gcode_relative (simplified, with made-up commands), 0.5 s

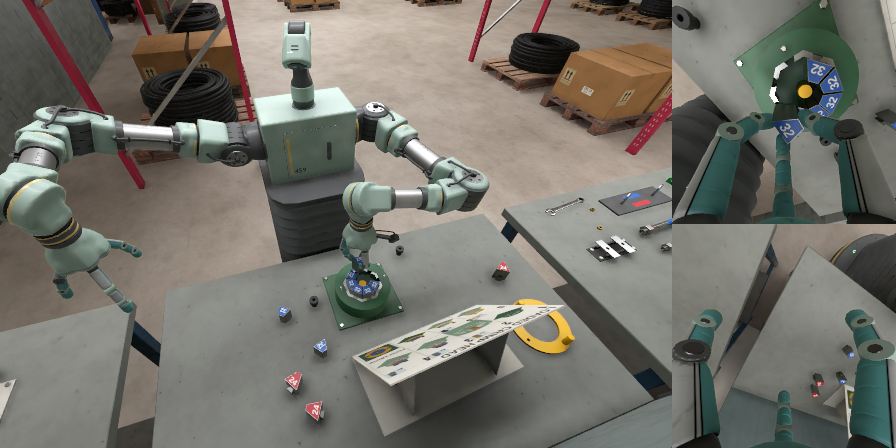R 385 -521 1153, 0 0 -100, 0 100 0, 142, tips 0 -82 147, 71 41 147, -71 41 147. L 372 54 989, -1 1 -100, 100 -1 -1, 26, tips 0 26 149, 15 -10 148, -15 -10 148. Base. Camera 860 -167 1702, -65 20 -73, 30 95 0

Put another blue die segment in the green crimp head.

T2 G91 G1 X-2.1 Y1.0 Z-10.9 A1.2 B0.5 C0.5 S10.9
